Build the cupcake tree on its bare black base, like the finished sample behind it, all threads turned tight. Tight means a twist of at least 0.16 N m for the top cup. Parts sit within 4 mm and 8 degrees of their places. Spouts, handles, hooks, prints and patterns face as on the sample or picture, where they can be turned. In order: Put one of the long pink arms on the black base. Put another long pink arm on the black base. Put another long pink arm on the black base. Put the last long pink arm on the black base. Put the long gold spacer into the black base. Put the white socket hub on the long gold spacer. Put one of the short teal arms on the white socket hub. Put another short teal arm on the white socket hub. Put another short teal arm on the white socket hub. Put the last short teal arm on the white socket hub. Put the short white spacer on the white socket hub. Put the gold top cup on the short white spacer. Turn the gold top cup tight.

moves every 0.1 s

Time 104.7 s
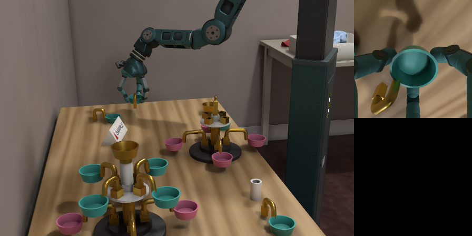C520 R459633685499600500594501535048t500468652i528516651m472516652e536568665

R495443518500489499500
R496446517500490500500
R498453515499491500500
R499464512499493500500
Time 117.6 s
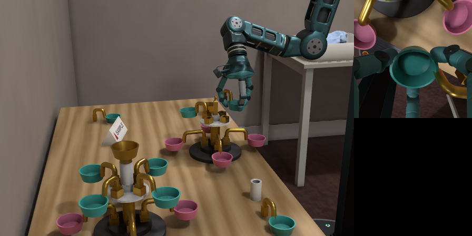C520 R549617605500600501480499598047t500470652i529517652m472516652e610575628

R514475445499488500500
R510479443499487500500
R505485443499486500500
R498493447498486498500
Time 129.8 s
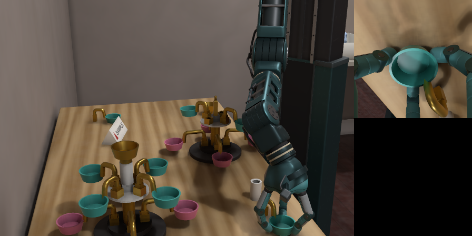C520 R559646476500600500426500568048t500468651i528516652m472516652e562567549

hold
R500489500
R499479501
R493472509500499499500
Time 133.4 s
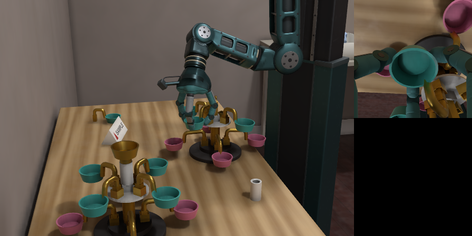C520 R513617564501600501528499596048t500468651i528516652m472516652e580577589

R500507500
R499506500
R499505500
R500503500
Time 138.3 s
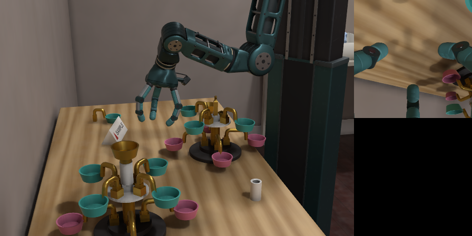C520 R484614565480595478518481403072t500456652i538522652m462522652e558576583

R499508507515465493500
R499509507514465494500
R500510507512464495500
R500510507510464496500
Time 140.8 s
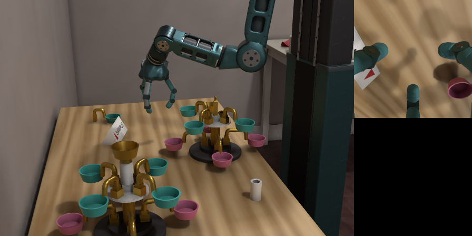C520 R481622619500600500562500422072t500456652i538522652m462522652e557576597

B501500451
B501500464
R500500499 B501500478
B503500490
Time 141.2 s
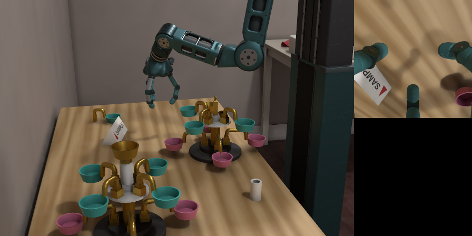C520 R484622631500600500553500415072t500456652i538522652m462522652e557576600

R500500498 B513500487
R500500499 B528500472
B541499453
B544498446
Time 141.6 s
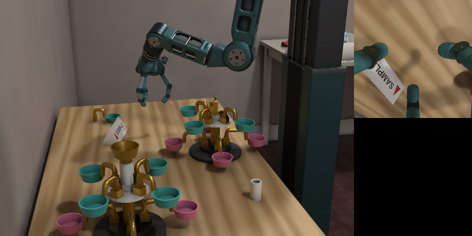C520 R477621634499600500548501413072t500456652i538522652m462522652e547576600

B537498453
B522499468
hold
hold
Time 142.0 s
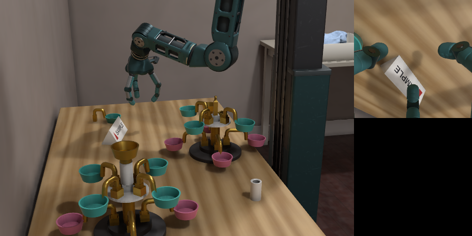C520 R469622643500600500540500408072t500456652i538522652m462522652e536576601

hold
hold
R495502499
hold
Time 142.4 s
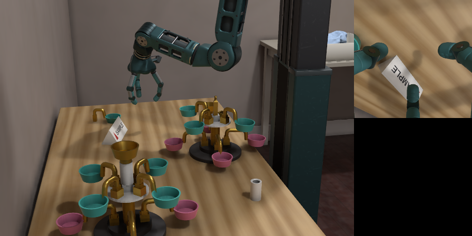C520 R469622642500600500540500409072t500456652i538522652m462522652e537576601

hold
hold
hold
hold
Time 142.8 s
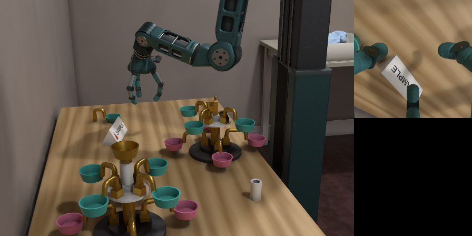C520 R470622642500600500540500409072t500456652i538522652m462522652e537576601

R491503504
R483505510500501499500
R473507517500502500500
R466508521500502500500
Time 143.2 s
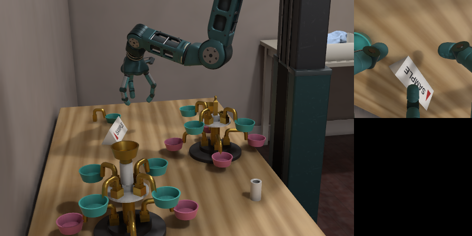C520 R463624646500600500539500408072t500456652i538522652m462522652e531575604

R459510525
R455511526
R458511524
R465510520
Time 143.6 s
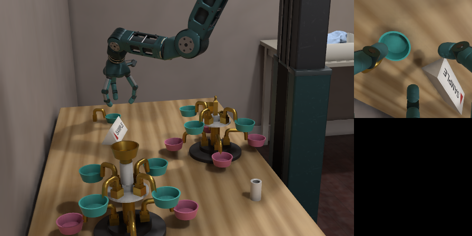C520 R444629657501600500538499408072t500456652i538522652m462522652e513569613

R477510514500499501500
R486509508500498501500
R495506503
hold
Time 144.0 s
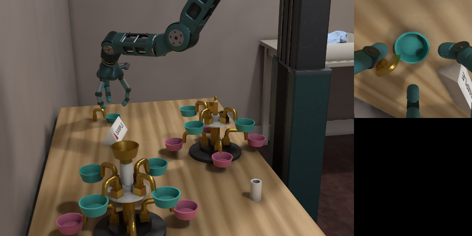C520 R439632661500600500540499408072t500456652i538522652m462522652e505564617

R500500500
hold
R500501500
R500504500
R500508500
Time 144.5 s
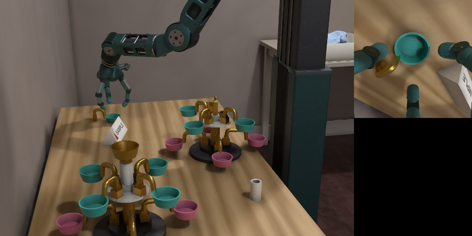C520 R439633661500600500540500408072t500456652i538522652m462522652e505564617

R499512500
R499517500
R499520500
R500522500
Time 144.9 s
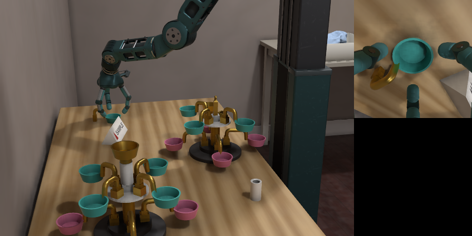C520 R439641661500600500540500408072t500456652i538522652m462522652e503563618

R500519500
R500515500
R500509500
R500505500
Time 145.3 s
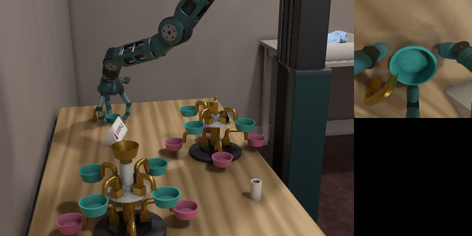C520 R439646661500600500540500408072t500456652i538522652m462522652e500560619

hold
hold
hold
Rt500506500i495497500m505497500
Rt500511500i490495500m509495500
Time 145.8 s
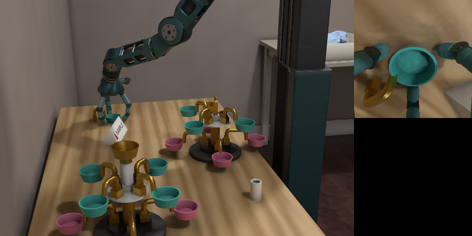C520 R439646661500600500540500408067t500459653i536521652m464521652e500560619

Rt500512500i490494500m510494500
Rt500511500i490494500m510494500
Rt500503499i496498499m504498499
Rt500507497i489494496m509495497
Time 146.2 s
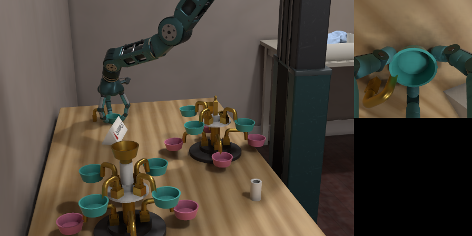C520 R439646661500600500540500408051t500467653i530517653m471517653e500560619

Rt500513494i482490492m516491493
Rt500514495i482489492m517490493
hold
hold
R499493500
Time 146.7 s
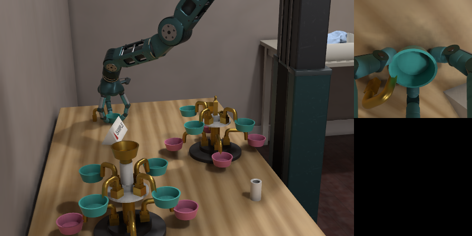C520 R439647661500600500540500408048t500468652i529516652m472516652e500560619

R500484499
R504474497501502500500
R510468494501503499500
R521466488500504499500
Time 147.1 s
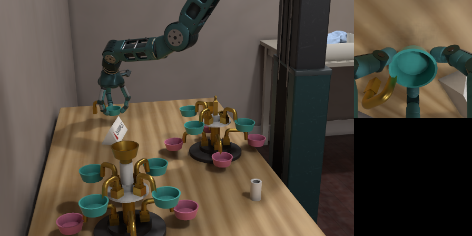C520 R440637660501600501538501407048t500468652i529516652m472516652e505565616

R531467482499503500500
R540467478
R543466476500499500500
R543468477500498500500
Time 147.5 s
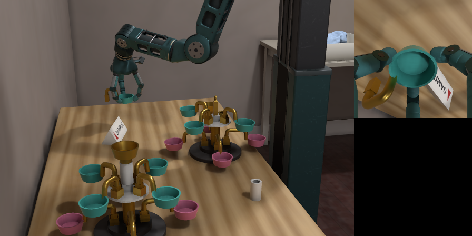C520 R453625652500600500536500407048t500468652i529516652m472516652e522573608

R538472479499497500500
R529479484499497499500
R519485489
R509493494500499499500
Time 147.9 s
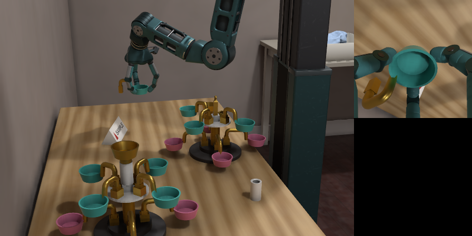C520 R467614644500600500539500408048t500468652i529516652m472516652e533576603

R503498498
hold
hold
B497500502
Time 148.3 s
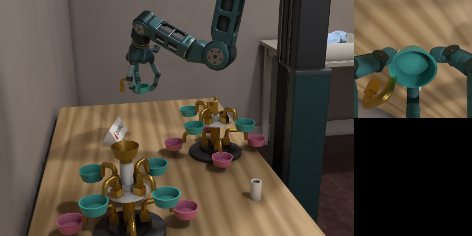C520 R469613643501600500540500408048t500468652i529516652m472516652e534576603

B489500509
B478500518
B466499524
B455499529
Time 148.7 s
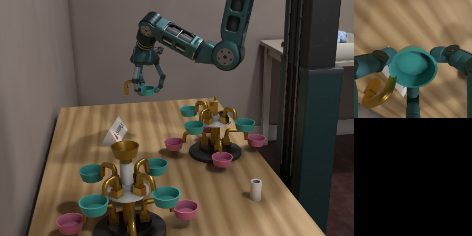C520 R475613636501600500546500411048t500468652i529516652m472516652e541576601

R504498500i483489493 B445499537
Ri483489493 B438499544
Ri483489493 B434498550
R500500500i483489493 B432498554
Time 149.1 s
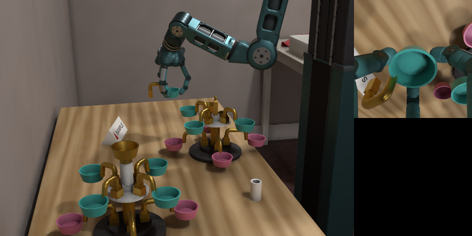C520 R495613629501600500556500417048t500468652i529516652m472516652e566576602

Ri484489493 B433498555
Ri484489493 B435498553
R500500501499499500500i484489493 B440498550
Ri484489493 B446498545
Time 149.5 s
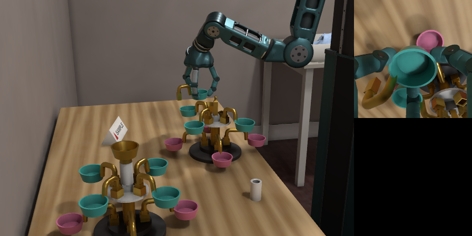C520 R521613621500600500570500429048t500468652i529516652m472516652e593576606

R498500500500500500500i484489493 B455499538
Ri484488493 B466499529
Ri484488493 B477500519
R497501499i484488493 B489500510
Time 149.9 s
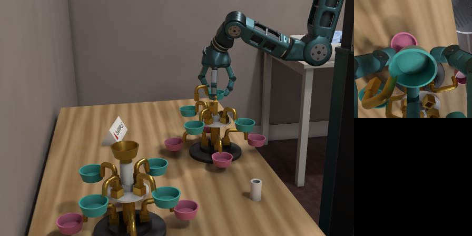C520 R533613620500600500575500434048t500468652i529516652m472516652e607576610

R497501500i484488493
Ri484488493
Ri484488493
Ri484488493
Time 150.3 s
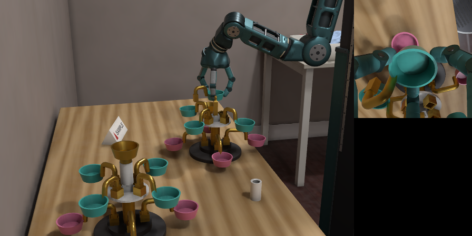C520 R532613619501600500575500434048t500468652i529516652m472516652e608576610

Ri484488493
Ri484488493
Ri484488493
Ri484488493
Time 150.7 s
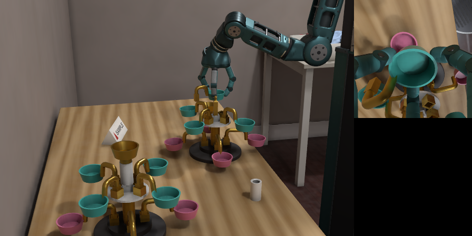C520 R532613619500600500575500434048t500468652i529516652m472516652e608576610

Ri484488493
Ri484488493
R503498498500498500500i484488493
R510495494499494501500i484488493
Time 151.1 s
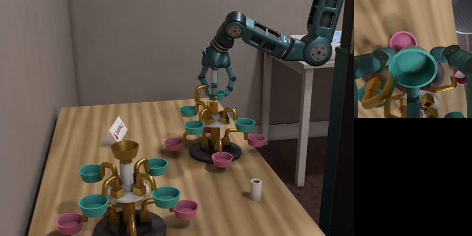C520 R533613618500600500577500436048t500468652i529516652m472516652e608576610

R517493488499488502500i484488493
R522491482499482502500i484488493
R524492477500477501500i484488493
R522497476500476501500i484488493
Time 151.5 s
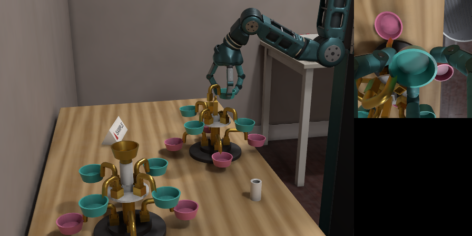C520 R542609610498600499591501459048t500468652i529516652m472516652e618577610

R518502478500478500500i484488493
R511506483500483499500i484488493
R506506489500489499500i484487493
R503504495500495499500i484487493
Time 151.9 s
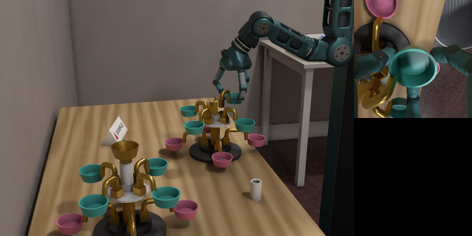C520 R546611604499600500598501479048t500468652i529516652m472516652e625577611

Ri484487493
Ri484487493
Ri484487493
R499500500i484487493
R499502500i484487493
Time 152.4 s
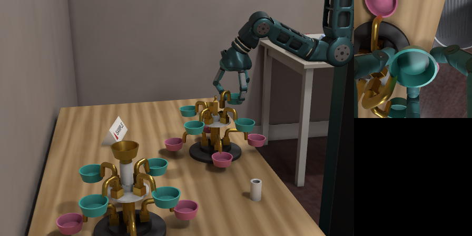C520 R546612604500600499598500480048t500468652i529516652m472516652e625577611

R499503500i484487493
R500504501i484487493
R500504501i484487493
R501504500i484487493
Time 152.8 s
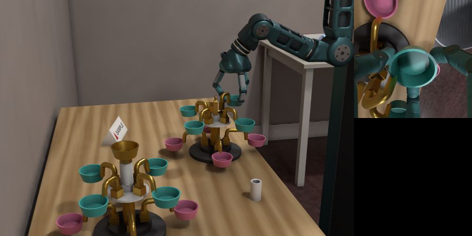C520 R546613604500600499598500480048t500468652i529516652m472516652e625577611

R501504500i485487493
R500505500i485487493
R500506500i485487493
R500507500i485487493
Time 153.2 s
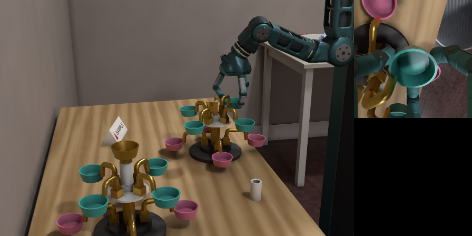C520 R546615604499600499598500480048t500468652i529516652m472516652e626577612

R500508500i485487493
R500508500i485487493m515490493
R500507500i485487493
R500506500i485487493
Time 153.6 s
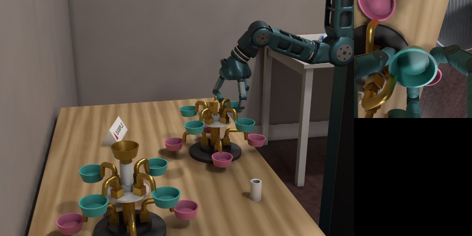C520 R546619604500600500598500480048t500468652i529516652m472516651e627577612

R500504500i485487493
Ri485486493
Ri485486493m515491494
Ri485486493m515491494
Ri485486493m515491494
Rt500508497i491491496m509494497
Rt500501500i498498500m502499500
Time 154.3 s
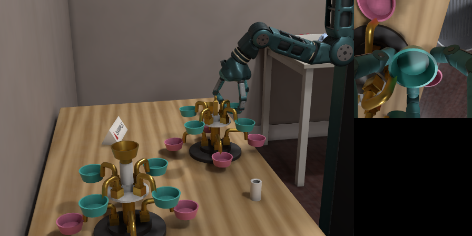C520 R546620604499600499598500480048t500468652i529517652m472516651e627577612

R500499500t500499500i501500500m499500500
R500498500t500499500i501501500m499501500
R500498500t500498500i501501500m499501500
R500498500t500498500i502501500m498501500
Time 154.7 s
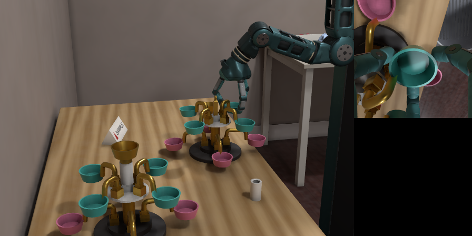C520 R546619604499600499598500480053t500466652i531518652m470517652e627577612

R500498500t500492500i506504500m493504500
Rt500491500i507504500m492505500
hold
hold
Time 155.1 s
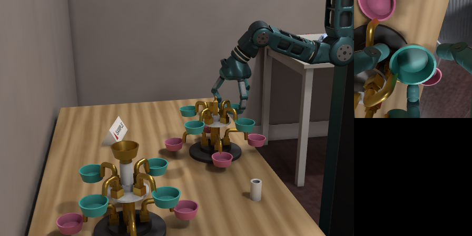C520 R546619604499600499598500480067t500458652i536521652m464521652e627577612

Rm498501500
R500496500
R501487500m499500501
R501476497t500504500i496498500m503498501
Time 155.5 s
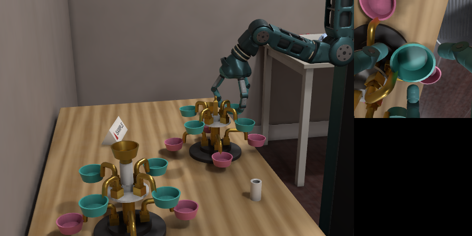C520 R546618604499600499598500480071t500456652i538522652m462522652e626577612

R501465490500501502500t500510500i492495500m509495500
R503462479500500503500t500511500i490494500m510494500
R507468464500498501500t500511500i491495500m510494500
R510479450500494498500t500503499i495497499m505497499
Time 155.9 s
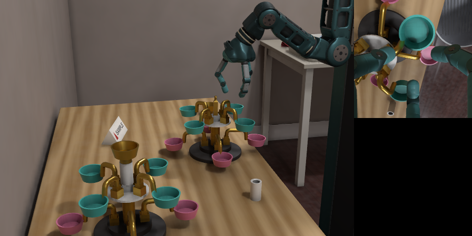C520 R548602596497600499598503480050t500467652i529517652m471517652e622577611

R509490441500491497500t500500501i499500500m501500500
R507500436500490498500t500500501i499500500m501499500
R504509435500491498500t500507499i492496498m508495498
R501516436500492499500t500503500i498499501m502499501
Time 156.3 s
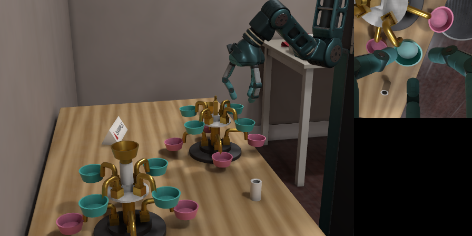C520 R550601570499600500600501493043t500470653i526515652m474515652e613576604

R500521437500494499500t500506498i494496498m506496498
R499524438499495499500t500498501i502501501m497501501
R499526439499496500500i502501501
R499527440499496500500
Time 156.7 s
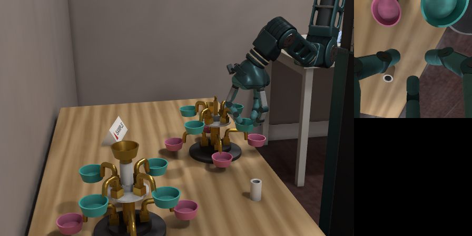C520 R550611544500600501600500501039t500472652i523514652m476514652e607574593

R500528439499496500500t500499500
R501527442499495500500
R501526448500495501500
R501524458499495501500
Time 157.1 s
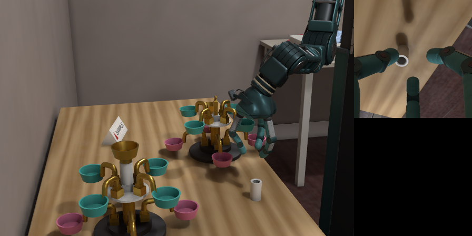C520 R550622520500600502600500507041t500471652i525514653m475515652e601568577

R501520472498496500500
R501515485
R500508495499499500500
hold
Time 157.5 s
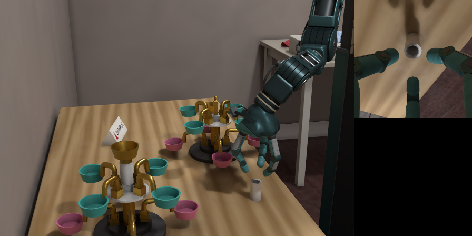C520 R550628512500600500599500511041t500471652i525514653m475515652e600564571

hold
hold
R500504500
R499509501
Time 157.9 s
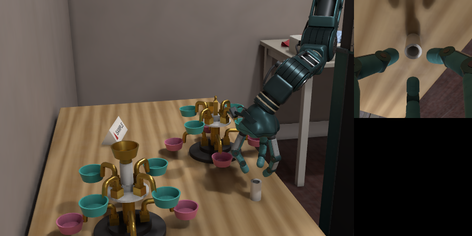C520 R550629512500600500599500512041t500471652i525514653m475515652e600564571

R499514501
R499517501
R500518501
R500516500
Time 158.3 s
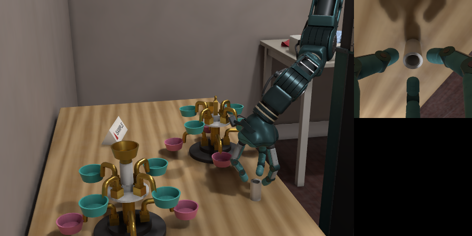C520 R550636512500600500599500511041t500471652i525514653m475515652e599564570

R500511500
R500506500
hold
hold
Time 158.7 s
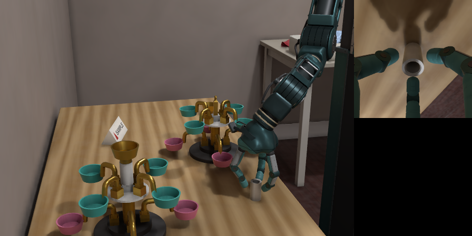C520 R550639512500600500599500511041t500471652i525514653m475515652e598563570

hold
Rt500506500i495497500m504497500
Rt500511500i490494500m509495500
Rt500512500i489494500m510494500
Rt500502499i497498499m502499499
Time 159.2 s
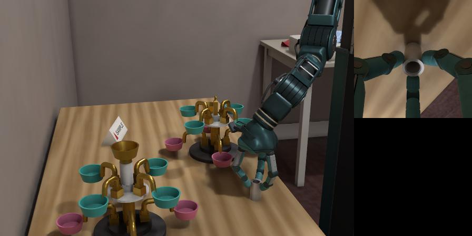C520 R550639512500600500599500511025t500480653i518510653m481511653e598563570

Rt500505498i493496496m506496497
Rt500509495i488493492m511493493
Ri488493493m512493494
R500500500t500509496
